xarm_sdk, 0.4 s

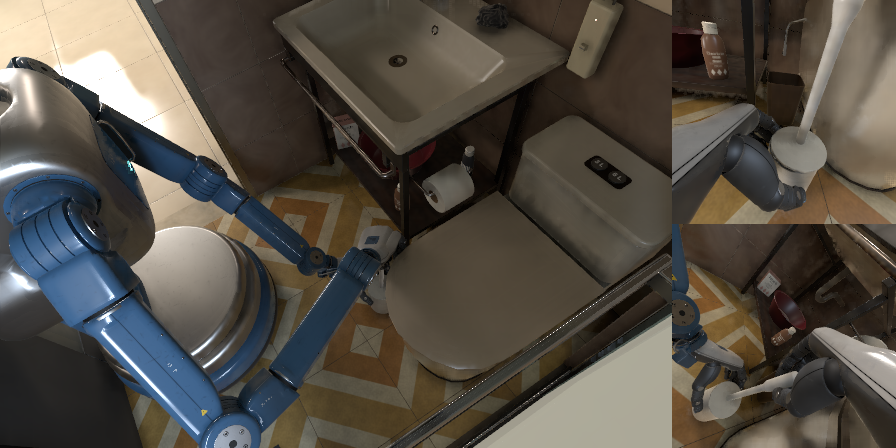R 637 -341 356, 21 -7 -97, 62 78 8, 9, tips 21 51 176, 31 88 179, 6 75 178, -17 75 173, -39 78 155. L 625 -312 93, 16 -65 -74, -97 -25 0, 86, tips 22 -10 177, 30 -118 178, 6 -117 178, -17 -112 173, -39 -114 155. Camera 382 -836 1446, 16 53 -84, 85 -50 -15
right.set_servo_cartesian([636.5, -340.9, 356.0, 175.3, 12.0, 140.3])
right.set_gripper_position(59)
right.move_thumb(21.4, 50.7, 175.9)
right.move_index(30.9, 88.1, 178.6)
right.move_middle(6.1, 74.8, 178.0)
right.move_ring(-17.5, 75.4, 172.9)
right.move_little(-39.4, 78.4, 154.8)
left.set_servo_cartesian([624.6, -312.3, 93.3, 179.9, -41.9, -75.7])
left.set_gripper_position(537)
left.move_thumb(22.4, -10.2, 176.7)
left.move_index(29.6, -118.4, 178.0)
left.move_middle(5.7, -116.7, 177.9)
left.move_ring(-17.5, -111.9, 172.6)
left.move_little(-39.0, -114.2, 155.4)

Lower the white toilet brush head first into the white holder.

right.set_servo_cartesian([627.7, -328.3, 352.0, 176.0, 15.1, 140.5])
right.set_gripper_position(0)
right.move_thumb(26.6, 70.9, 168.9)
right.move_index(28.8, 66.0, 170.6)
right.move_middle(6.1, 73.9, 177.0)
left.set_servo_cartesian([624.2, -312.1, 93.7, 179.7, -42.0, -75.7])
left.set_gripper_position(443)
left.move_thumb(23.8, -34.9, 174.8)
left.move_index(29.1, -102.3, 176.2)
left.move_middle(5.7, -107.8, 176.1)
left.move_ring(-17.5, -112.0, 172.5)
left.move_little(-38.9, -114.5, 155.4)
